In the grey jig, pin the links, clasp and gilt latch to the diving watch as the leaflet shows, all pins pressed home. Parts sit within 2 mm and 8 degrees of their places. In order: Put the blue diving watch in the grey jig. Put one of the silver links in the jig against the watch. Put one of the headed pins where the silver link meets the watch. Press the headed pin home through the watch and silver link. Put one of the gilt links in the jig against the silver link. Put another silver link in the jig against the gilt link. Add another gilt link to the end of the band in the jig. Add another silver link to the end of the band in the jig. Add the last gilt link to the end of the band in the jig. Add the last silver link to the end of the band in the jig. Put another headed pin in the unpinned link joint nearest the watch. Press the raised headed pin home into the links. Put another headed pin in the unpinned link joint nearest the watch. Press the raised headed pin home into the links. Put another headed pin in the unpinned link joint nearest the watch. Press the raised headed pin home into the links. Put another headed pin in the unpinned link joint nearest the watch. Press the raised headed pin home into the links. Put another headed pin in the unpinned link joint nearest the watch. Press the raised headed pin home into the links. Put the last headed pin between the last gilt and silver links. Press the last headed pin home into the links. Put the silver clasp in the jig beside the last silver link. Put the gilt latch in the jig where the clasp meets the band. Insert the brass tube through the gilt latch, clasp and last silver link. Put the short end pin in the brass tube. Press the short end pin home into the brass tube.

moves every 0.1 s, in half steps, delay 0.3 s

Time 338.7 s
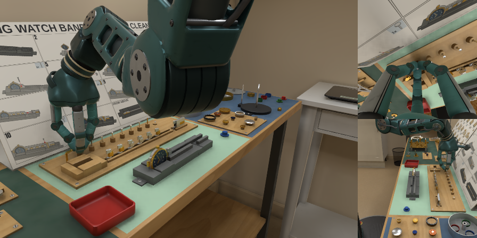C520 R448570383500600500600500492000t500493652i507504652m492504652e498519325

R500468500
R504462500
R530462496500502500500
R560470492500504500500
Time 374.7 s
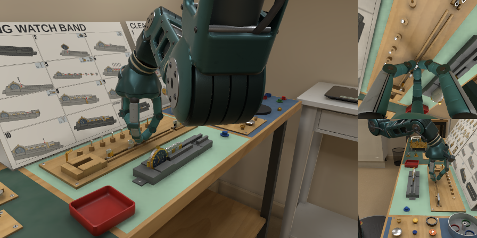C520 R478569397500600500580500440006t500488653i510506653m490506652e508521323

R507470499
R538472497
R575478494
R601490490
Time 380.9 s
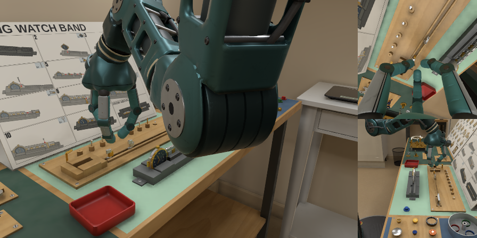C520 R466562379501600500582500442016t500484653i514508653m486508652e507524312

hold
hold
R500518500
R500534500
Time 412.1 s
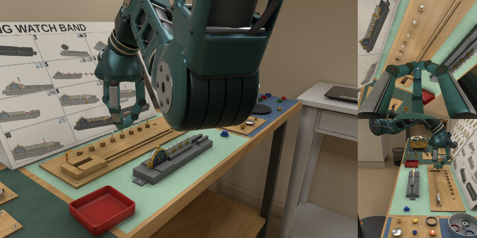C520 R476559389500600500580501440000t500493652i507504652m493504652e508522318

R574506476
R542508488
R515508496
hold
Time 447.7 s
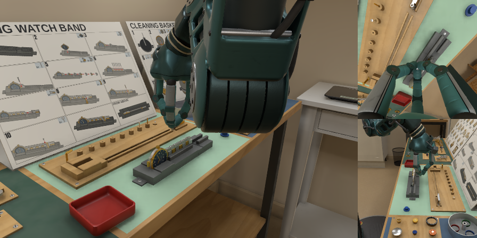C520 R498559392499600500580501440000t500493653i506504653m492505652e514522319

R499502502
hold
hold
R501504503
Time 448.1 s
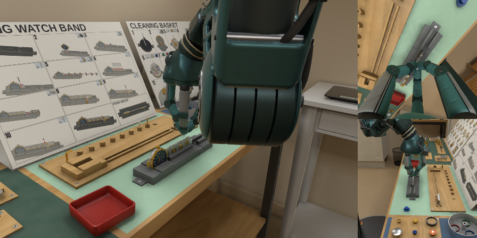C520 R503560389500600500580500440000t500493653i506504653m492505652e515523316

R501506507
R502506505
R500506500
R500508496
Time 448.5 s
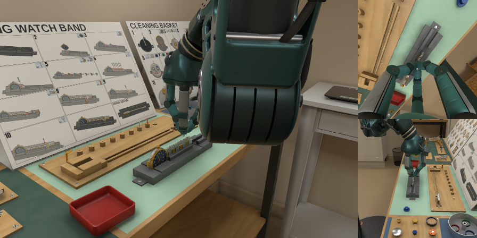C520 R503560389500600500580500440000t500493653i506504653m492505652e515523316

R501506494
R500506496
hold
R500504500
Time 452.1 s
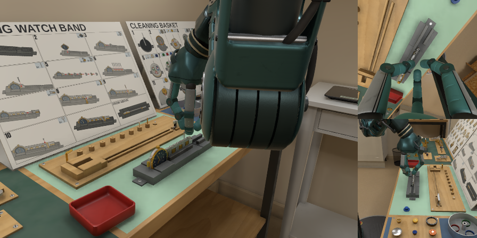C520 R506559386500600500580500440014t500485652i514508652m486508652e515524314

Rt500499501
hold
hold
R500510500t500497501
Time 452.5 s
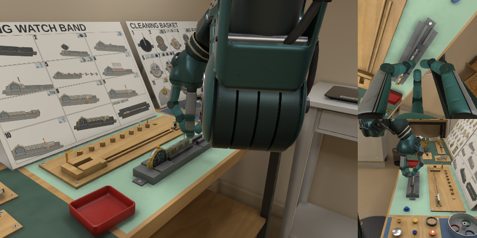C520 R506560387500600500580500440013t500486651i514508652m487508652e515524314

R500518500
R500522500t500496502
R498522499
R499524497
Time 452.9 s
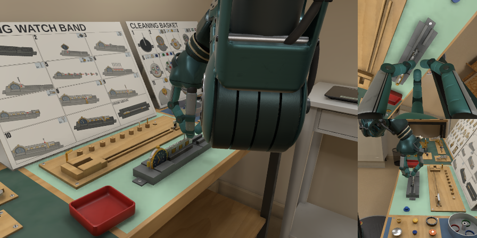C520 R506561387500600500580500440013t500486652i514508652m487508652e515524313

R501528498t500494503
R501528498t500493503
R501528498t500492504
R502528496t500490505
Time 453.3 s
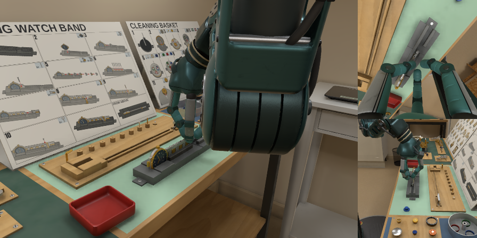C520 R506564387499600500580501440012t500488651i514508652m487508652e515524313

Rt500487507
Rt500486508
Rt500484508
Rt500483509
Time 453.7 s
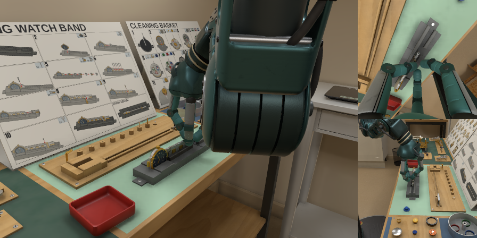C520 R506565387499600502580502441010t500491648i514508652m487508652e515524312

R502514496t500481509
R502492496t500480509
R499482508496490498500t500476507i503502500m497502500
R498490530499466497500t500482504
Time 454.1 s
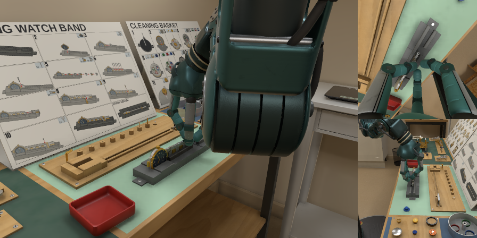C520 R506565387499600502580502441010t500491649i514508652m487508652e515524312

R500502539501448498500t500504497
R502518531500442500500t500512495
R500526520500452500500t500512495
R499524508500476500500t500506498
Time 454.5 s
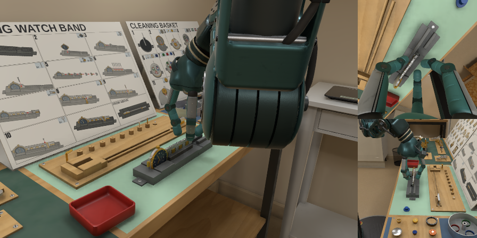C520 R506563390500600500589500454030t500467658i516509652m485509652e516522320

R496516498
R494508493500500500500
R493502490
R495500491
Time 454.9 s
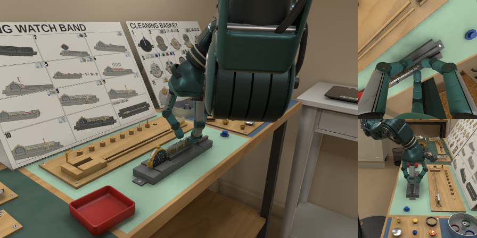C520 R506567394500600500598500479022t500480652i517510652m484509652e517521325

R498500495
hold
hold
R500492500
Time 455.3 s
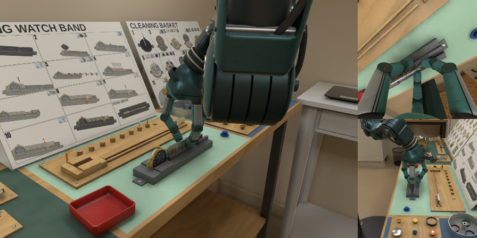C520 R505568392500600500598500480021t500481653i517510652m484509652e516521324

R500480500
R500466500
R494458504t500503500i498499501m502499501
R471466526500510500500t500502499i499499499m502499499
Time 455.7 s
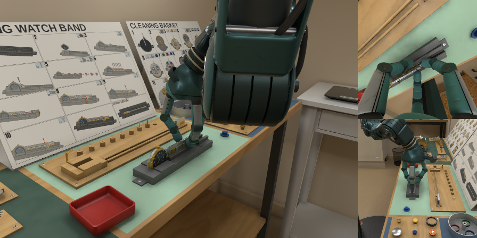C520 R505567392500600500598500480021t500481653i517510652m484509652e516521324

R442480551500520500500t500503499i497498499m503498499
R424492567500528500500t500501500i499500500m501500500
R419498576500532500500t500502500i498499500m502499500
R417504575500534500500
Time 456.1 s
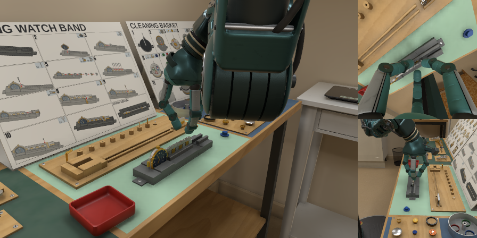C520 R501559396500600500597500475018t500483652i515509652m486508652e514519329

R420508572502534501500t500500501i500500501m501500500
R434516560502532501500t500501499i498499499m502499499
R450520544502526501500t500500501i499500500m499500500
R472518523504514502500t500501500
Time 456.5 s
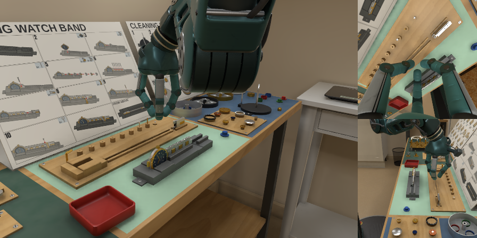C520 R484560411501600499588499453014t500485652i514508652m487507652e507513340

R491510509t500500501i500500501m499501501
hold
R501502498500500500500
hold
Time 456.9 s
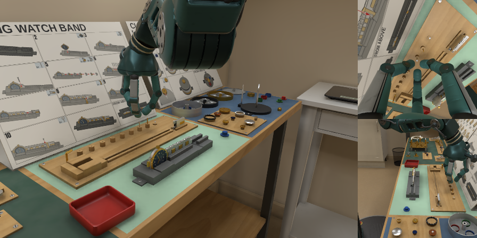C520 R475563419500600499580499441013t500485653i513508652m487507652e503510345

hold
R500520500
R500538500
R502534501
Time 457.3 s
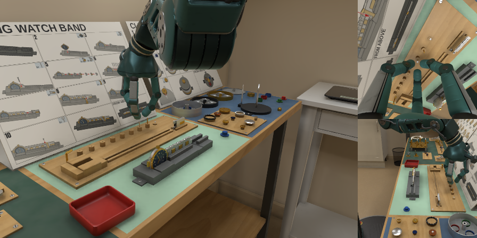C520 R475563419500600500580500440014t500485653i513508653m487508653e503510344

R500520500
hold
hold
R500500500
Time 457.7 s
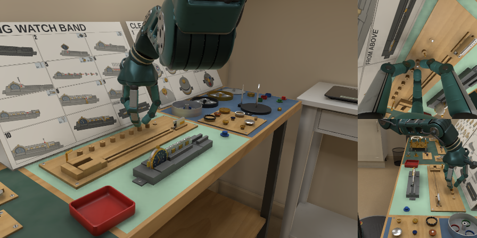C520 R475569419500600500580500440014t500485653i513508653m487508653e503510344

Rt500506500i495497500m504497500
hold
Rt500506500i495497500m505497500
Rt500506500i495497500m505497500
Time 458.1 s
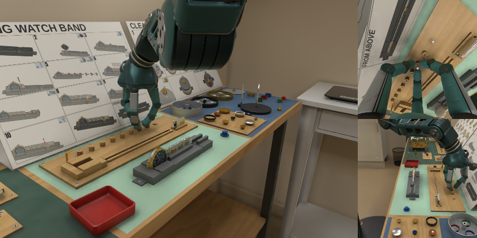C520 R475570419500600500580500440013t500485653i513508653m487508653e503510344

Ri495497500m505497500
Rt500502499i498499499m502499499
Rt500503497i496498497m503498497
hold
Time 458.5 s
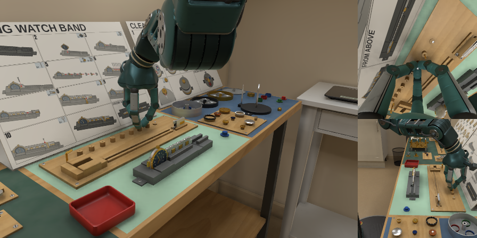C520 R475570419500600500580500440000t500493654i508504653m492505653e503510344

hold
R500490500t500502499
R501478498
R500468500
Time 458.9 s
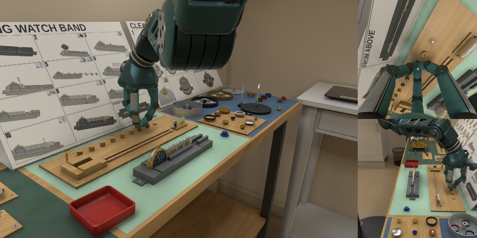C520 R475570419500600500580500440000t500493652i507504653m492505652e503510344

R504462495
R526462476
R551470453
R570478435
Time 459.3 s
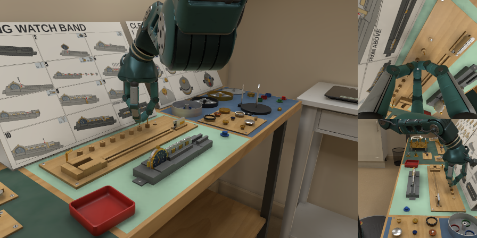C520 R475565419500600500580500440000t500493652i507504653m492505652e503510344

R580486424
R583494421
R581500424
R570504435
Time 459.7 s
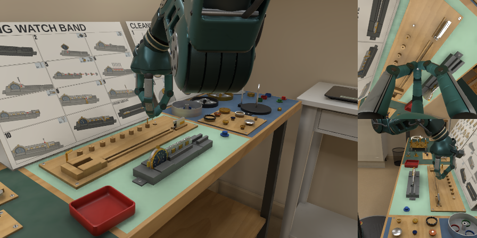C520 R488559406500600501580501440000t500493652i507504653m492504652e510518332

R555506450
R532508472
R510506491
R501504498
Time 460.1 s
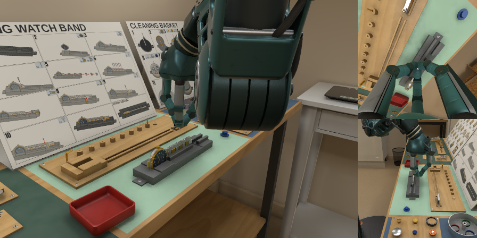C520 R502559394500600501580501440000t500493652i507504653m492505652e514522321

R500502500
hold
hold
R500504504
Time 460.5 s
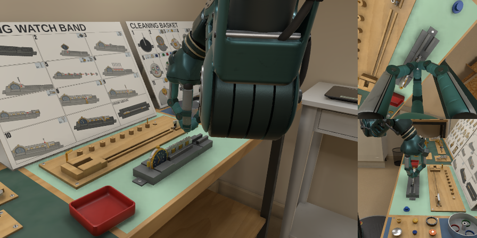C520 R505560391500600500580500440000t500493652i507504653m492505652e515523318

R499508506
R498508504
R498506499
R500506496
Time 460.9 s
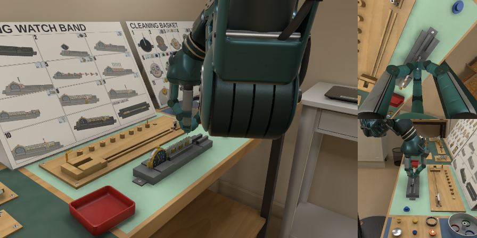C520 R505561392500600500580500440000t500493652i507504653m492504652e515523318

R501506494
R500506496
R500504500
hold
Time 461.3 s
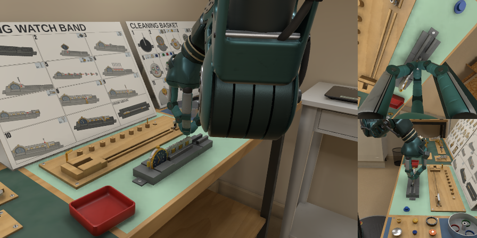C520 R505562392500600500580500440000t500493652i507504653m492505652e515523318

hold
hold
hold
R500504500
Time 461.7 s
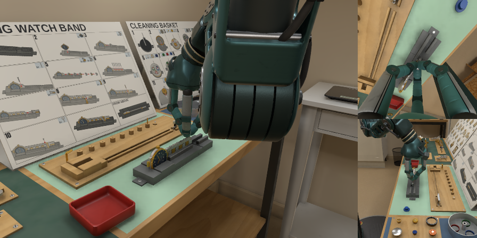C520 R505563391500600500580500440000t500493652i507504653m492505652e515523318

R500510500
hold
hold
hold
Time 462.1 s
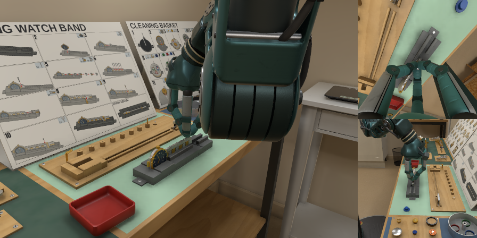C520 R505563391500600500580500440000t500493652i507504653m492505652e515523317

Rt500501500i498499499m501499500
Rt500501500i499500500m501500500
Rt500499500i501501500m499500500
Rt500498500i502501500m499501500
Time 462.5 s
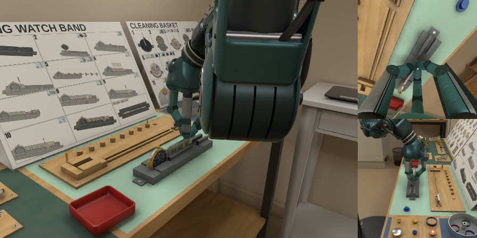C520 R505564391500600500580500440000t500493652i507504652m492504652e515523317

Rt500497500i502501500m498501500
Rt500497500i503502500m497502500
Rt500494500i505503500m494504500
Rm493504500
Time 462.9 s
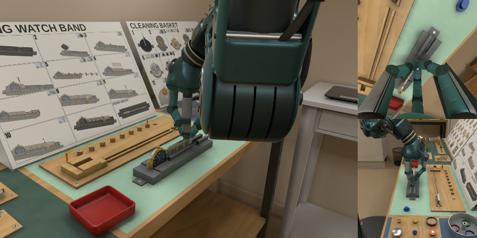C520 R505564391500600500580500440003t500491653i508505653m491505652e515523317

Rm493504500
Rm494503501
R500494500m497502501
R500482500m502499501
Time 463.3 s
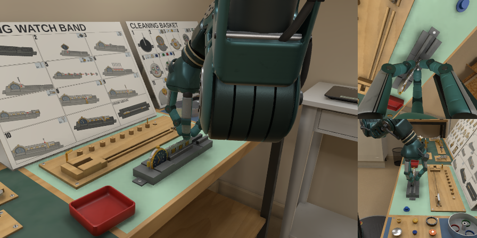C520 R505564391500600500580500440014t500485653i513507653m485508652e515523317

R503474497m504498500
R510476493
R514484489
R515496487
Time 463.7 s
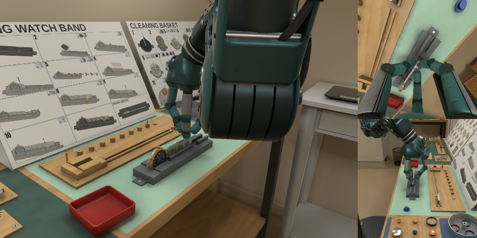C520 R505562391500600500580500440016t500485653i513508653m483510653e515523318

R513502490
R507506494
R501508498
R500510500
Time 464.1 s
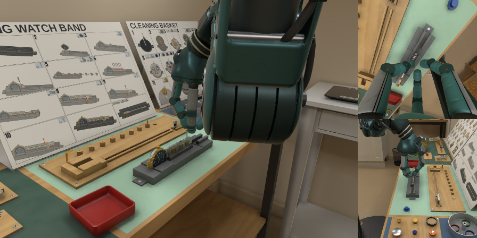C520 R508559389500600500580500440014t500485653i513508653m486508652e516523317

R500510500t500499500
hold
Rt500497501
hold
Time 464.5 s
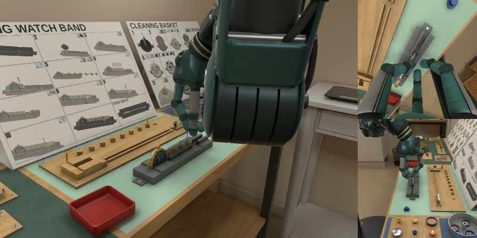C520 R508560389500600500580500440013t500487652i513508653m486508652e516523316

Rt500496502
hold
R500512500t500496502
R500520500
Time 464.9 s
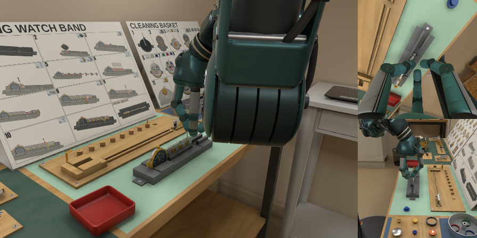C520 R508561389500600500580500440013t500487651i513508653m486508652e516523316

R498526499t500497501
R499530497
R501534498
R501530498t500494503
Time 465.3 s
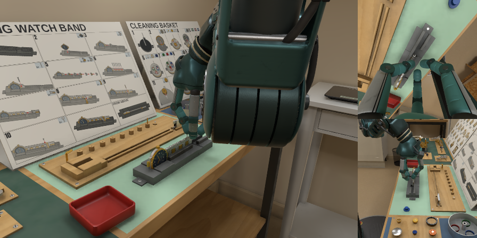C520 R508563389500600501580501440013t500487651i513508653m486508652e516523315

R501528498
Rt500490506
Rt500488507
Rt500486508
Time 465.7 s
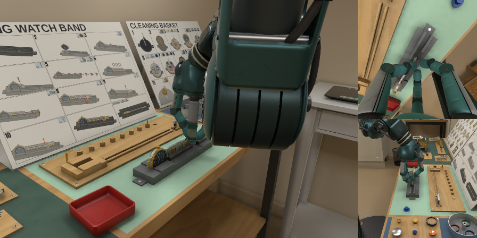C520 R508565389499600502580502440010t500491648i513508653m486508652e516523315

Rt500484509
Rt500483509
R502518496t500481509
R502510496t500480509
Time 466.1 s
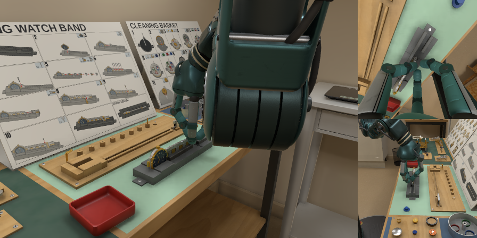C520 R508565389499600502580502441010t500491649i513508653m486508652e516523315

R501494498t500480508
R497476501
R492474527t500483502i504502500m497502500
R487476560t500503496
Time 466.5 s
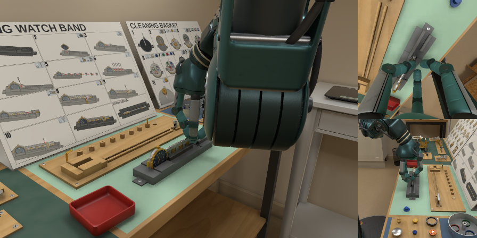C520 R508563389499600501580501440017t500481655i513508653m486508652e516524315

R483486584t500510495
R481494597t500511496
R480502600t500506498
R478506600
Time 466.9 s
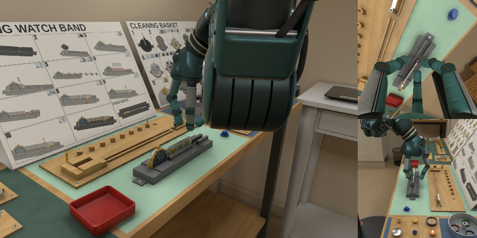C520 R506559399500600500580500440026t500474655i517510653m484509652e516520326

R480512585
R485518563
R493518536
R498512514
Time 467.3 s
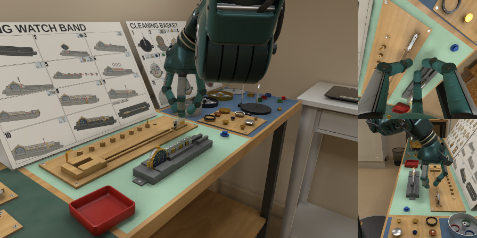C520 R501560420500600499580499440023t500480653i517510653m483510652e515511344

hold
hold
hold
hold
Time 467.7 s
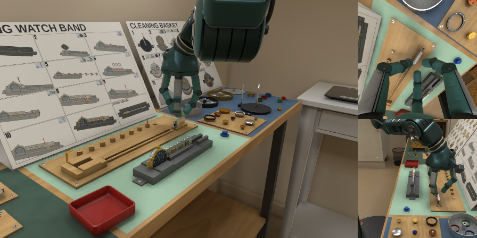C520 R500563425500600499580499440023t500480653i517510653m483510652e514508349

R500520500
R501536498
R501534498
R500520500
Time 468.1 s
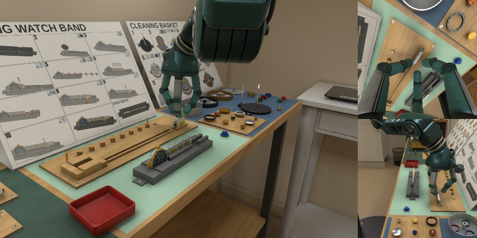C520 R500564425500600500580500440023t500480653i517510653m483510652e514508348

R500508500
hold
hold
Rt500506500i495497500m504498500
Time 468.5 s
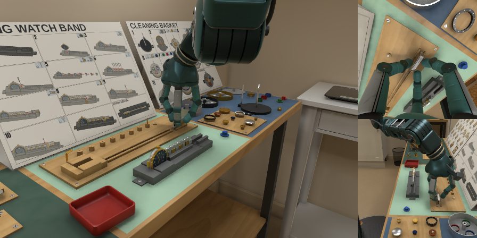C520 R500569425500600500580500440023t500480653i517510653m483510652e514508348

hold
Rt500506500i495497500m504498500
Rt500506500i495497500m504497500
Rt500501499i499499499m504497500
Rt500500499m502499500
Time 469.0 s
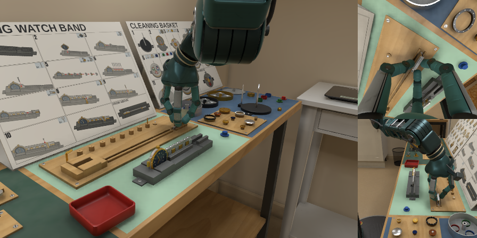C520 R500569425500600500580500440014t500485653i513508653m487508652e514508348

Rt500505498i495497497m503498498
Rt500506498i496497498m502499498
hold
Ri498498499
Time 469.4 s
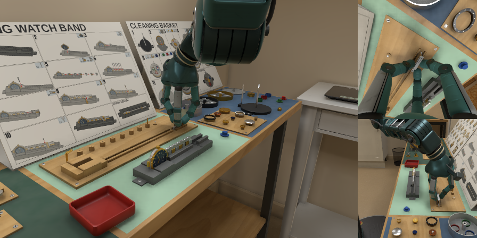C520 R500569424500600500580500440011t500485653i512507652m489507653e514508348

hold
hold
R500492500
R500484500
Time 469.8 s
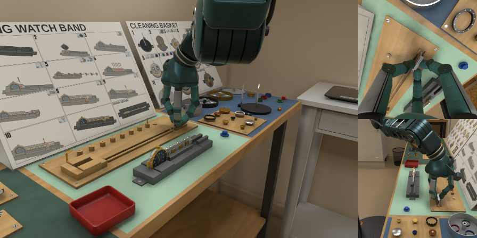C520 R500569425500600500580500440010t500486653i511506652m489507652e514508348

R500476500
R504470495
R525474478
R548482460
